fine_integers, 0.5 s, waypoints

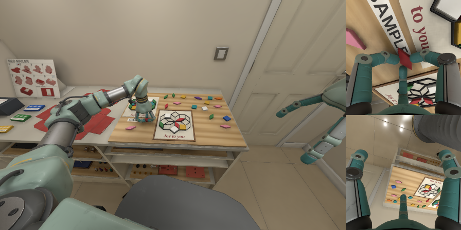R 361 -255 298, 0 0 -100, 0 100 0, 142, tips 0 -82 147, 71 41 147, -71 41 147. L 539 313 19, 0 0 -100, 94 34 0, 22, tips 0 22 133, 14 -9 132, -15 -9 133. Base. Camera 106 23 524, 71 20 -68, 27 -96 0
36112,-25525,29797,-31,-31386,-8,14210,0,-8183,14668,7069,4080,14675,-7071,4080,14674,53948,31303,1949,-18020,-25688,18,2176,0,2223,13258,1414,-895,13222,-1496,-941,13255,0,0,0

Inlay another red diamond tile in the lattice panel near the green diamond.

36100,-25518,29809,-31,-31387,4,14210,0,-8180,14669,7068,4079,14675,-7068,4079,14675,54481,25754,5084,-16622,-26659,-42,705,0,1955,13152,1317,-616,13103,-1304,-651,13129,0,0,0
